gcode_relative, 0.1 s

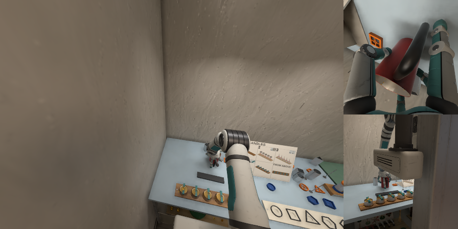R 722 -68 915, 38 -31 -87, 65 76 1, 76, tips 0 -46 146, 99 -33 140, 25 37 146, -27 39 146, -89 -29 145. Base. Camera 30 204 1854, 79 16 -59, 19 -98 0

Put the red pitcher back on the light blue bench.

G91 G1 X-0.4 Y-0.1 Z-1.7 A0.0 B0.0 C0.0 S61.7
